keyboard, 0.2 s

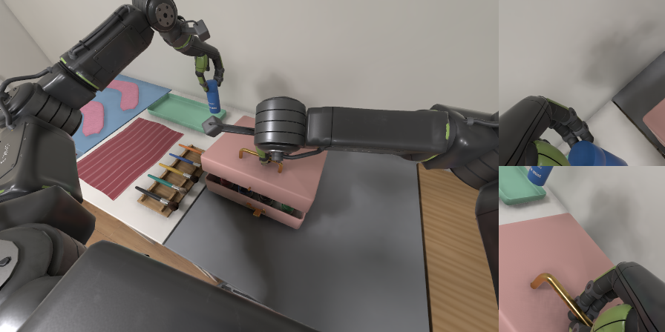R 39 362 305, 0 100 0, 13 0 99, 0, tips 16 42 122, 23 54 124, 6 51 123, -10 40 60, -21 40 54. L -114 299 553, 1 100 -2, -56 -1 -83, 29, tips 15 -23 124, 25 -66 125, 6 -67 125, -10 -43 56, -22 -42 51. Base. Head 19 52. Camera 533, 0 79 62, 100 0 0

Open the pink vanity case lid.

R> d7 r22 w12 ring 0 1 -1 little -1 0 -2 L> x15
